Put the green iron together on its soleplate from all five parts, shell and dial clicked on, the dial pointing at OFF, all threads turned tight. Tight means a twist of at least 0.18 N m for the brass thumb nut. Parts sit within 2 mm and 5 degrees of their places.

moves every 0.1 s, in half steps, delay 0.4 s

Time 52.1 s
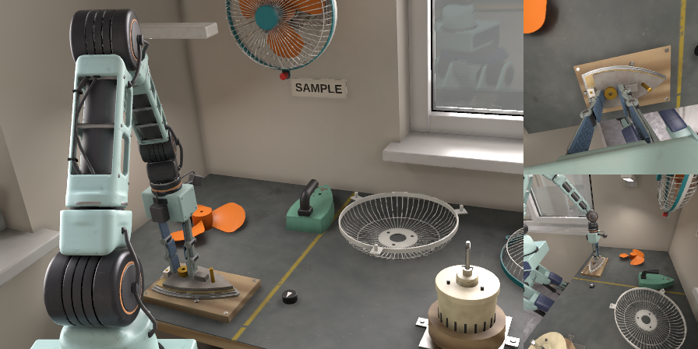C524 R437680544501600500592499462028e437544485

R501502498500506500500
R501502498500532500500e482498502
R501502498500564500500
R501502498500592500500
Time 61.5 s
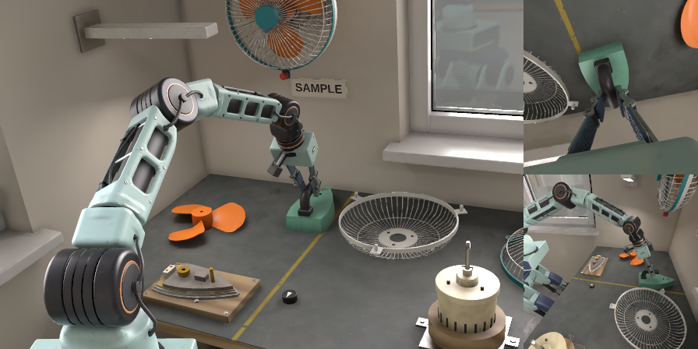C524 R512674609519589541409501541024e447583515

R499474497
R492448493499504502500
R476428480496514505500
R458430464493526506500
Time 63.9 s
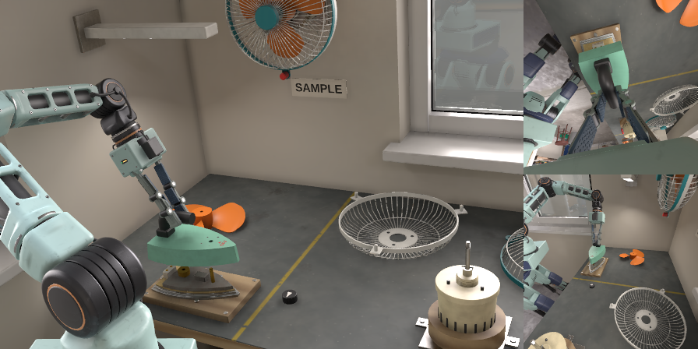C524 R438651545540589480546500589023e368572484

hold
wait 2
R500506500
R500512500
R500520500
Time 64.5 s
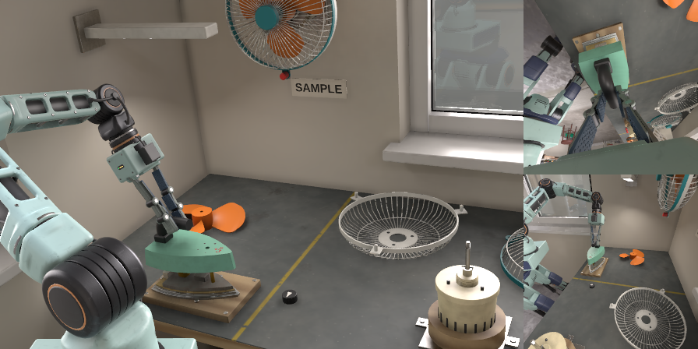C524 R437653544540589478548500588023e367574484

R500524500
R498528499
R498530499
R500532500
R499534502
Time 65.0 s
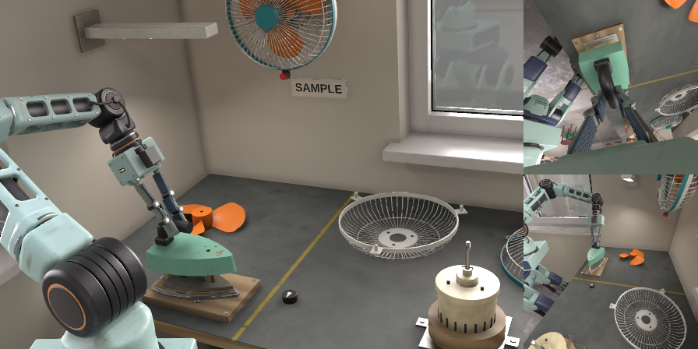C524 R437655544540589478548500588023e367575484

R499534502
R500530500
R503524499
R503518497
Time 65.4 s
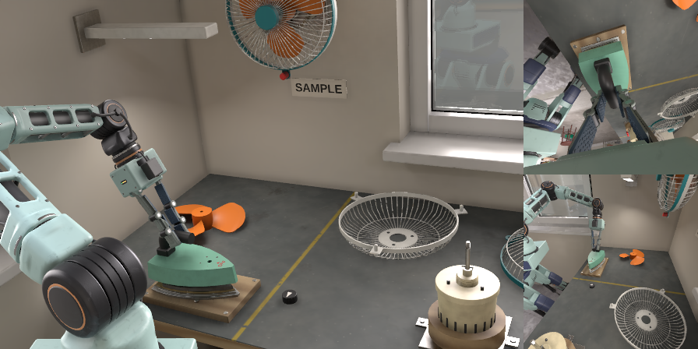C524 R437662544540589478548500588023e366577486

R503520499e493516502
R503524499e496516505
hold
R504524500
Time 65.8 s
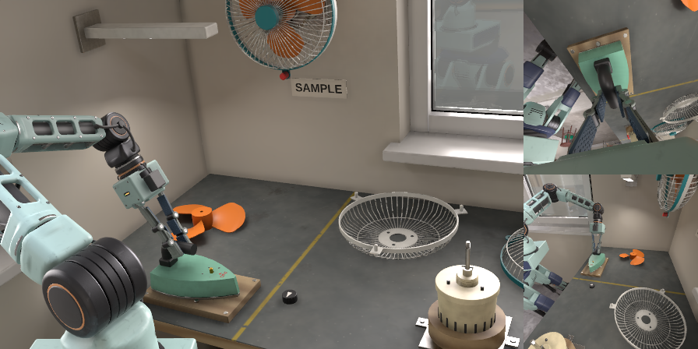C524 R437668544540589478548499588023e366580487

hold
hold
R503514499
R502506501
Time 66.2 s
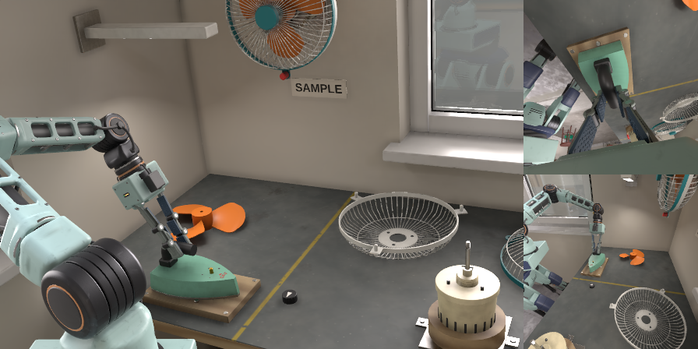C524 R437668544541588478548499588023e365581487

R500500500
R499496502
hold
hold
hold
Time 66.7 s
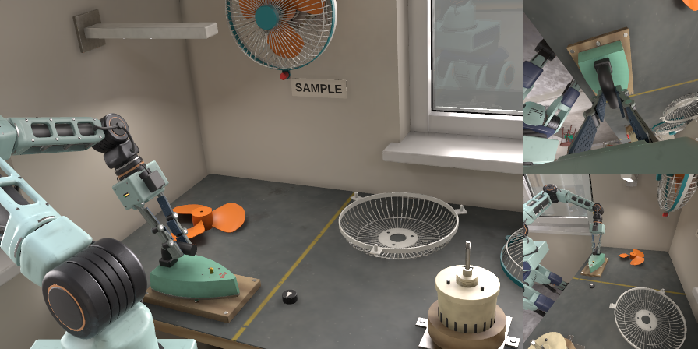C524 R437668544541588478548499588023e365581487

R499496502499500502512
hold
R500498500
hold
R500484500
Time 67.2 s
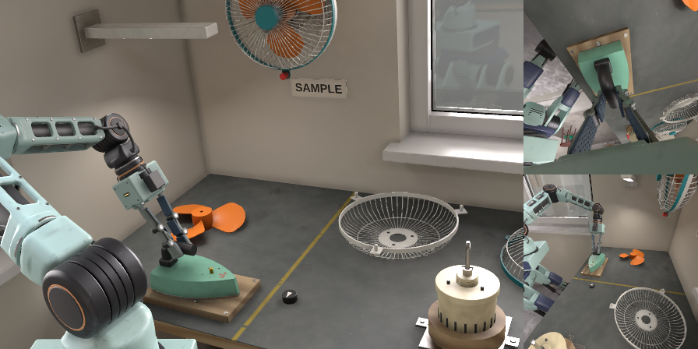C524 R437668544541589478548499588023e365581487

R500456500
R503438499
R506440496499496502500
R519454495497484507504
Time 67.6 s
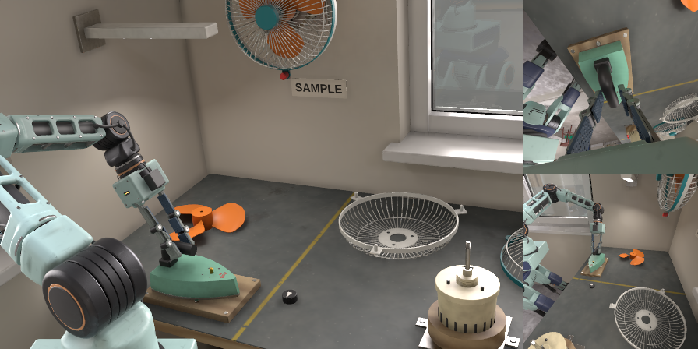C524 R437667544540589478548500588035e365580487

R540472486492470516500
R569492478488452525509e558436499
R591512471486434531500
R608528465486418535514
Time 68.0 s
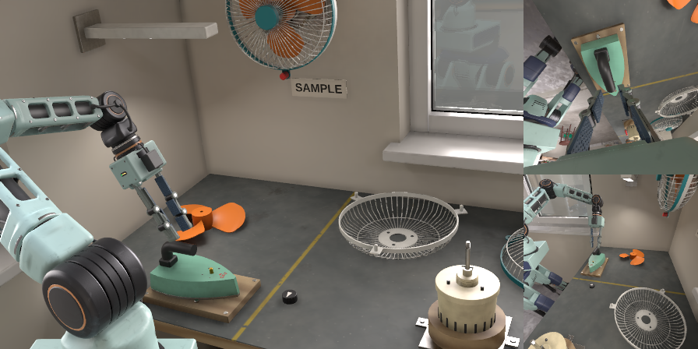C524 R438655544540589479546501589035e367574484

R613546463490412537500
R611556464493412534516
R599558468497418529500
R593562470500422526500
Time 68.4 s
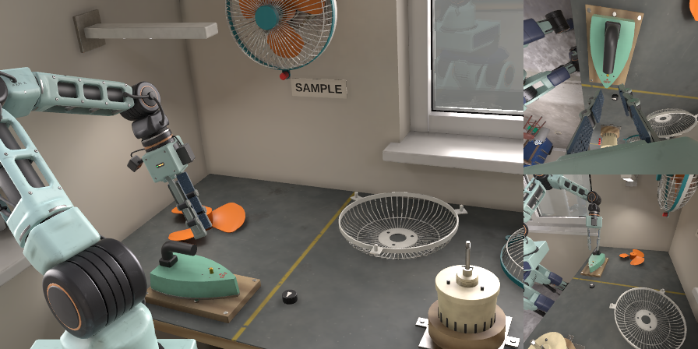C524 R451654539531594483514513598035e379561484

R591568471504426523500
R581572474507434520500
R559562480507452514500
R537548487506470507500e558518516
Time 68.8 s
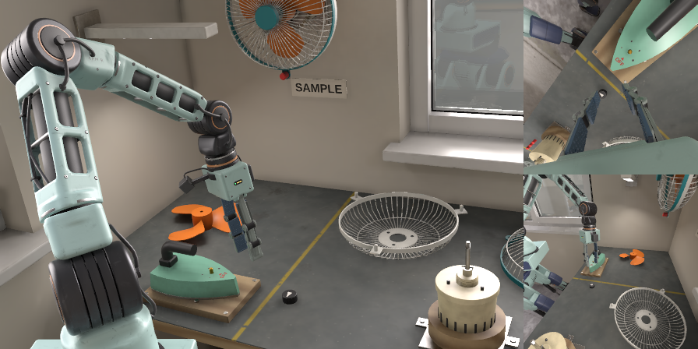C524 R476667531512599493443513581053e410548488

R517524494504486501500
hold
hold
hold
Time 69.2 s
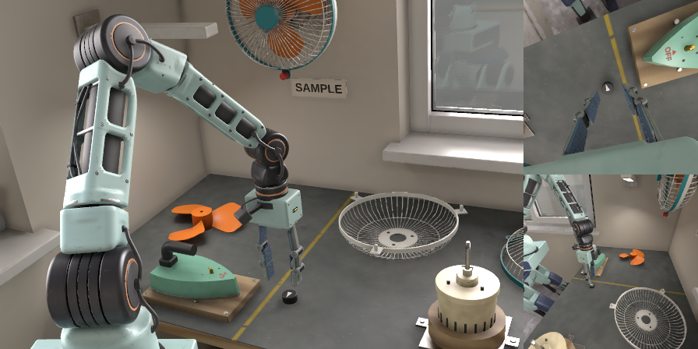C524 R491682526501600499414501550053e436550492

hold
R500510500
R502522501
R503532499
